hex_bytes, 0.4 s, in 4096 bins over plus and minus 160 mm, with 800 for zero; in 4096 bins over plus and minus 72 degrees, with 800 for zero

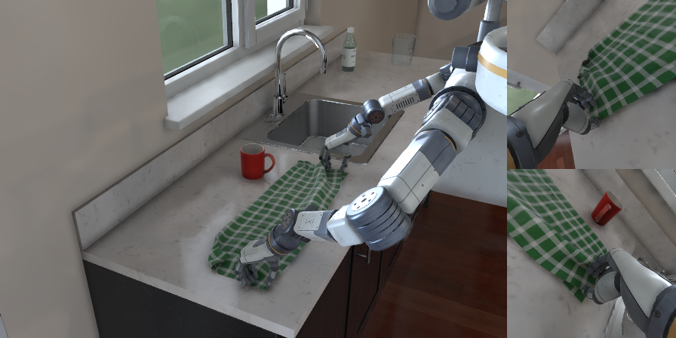R 249 816 1495, 0 100 -1, -98 0 18, 26, tips 15 26 124, 21 67 125, 4 67 125, -13 68 121, -28 70 109. L 1 820 961, 0 100 -1, 84 -1 -54, 26, tips 15 -27 125, 21 -67 126, 4 -67 125, -12 -68 122, -28 -70 109. Camera 1749, -1 48 88, 100 2 0

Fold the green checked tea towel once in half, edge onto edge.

801802829800800800BB48008008008008008008008008008008008008008008008027FF829800800800BB0800800800800800800800800800800800800800800800
